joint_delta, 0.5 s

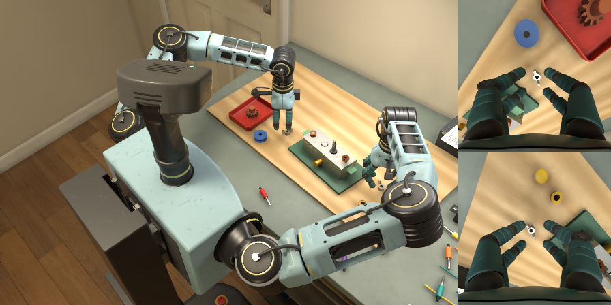R joints 110 33 -118 83 -71 76 97, 540 -174 73, 0 1 -100, -59 80 1, 27, tips 19 -21 131, 19 22 131, -19 22 131, -19 -22 131. L joints 108 38 -112 93 -76 78 95, 507 168 73, -1 -1 -100, 72 70 -1, 27, tips 19 22 131, 19 -22 131, -19 -21 131, -19 22 131. Torso joints 660. Base. Camera -168 -531 1033, 37 56 -75, 77 -63 -9

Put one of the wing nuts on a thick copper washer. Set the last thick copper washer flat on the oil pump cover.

R483506493498482482462501i500500500m500500500r500500500 L486508488505484483465499t500500500i500500500m500500500r500500500 B500500500
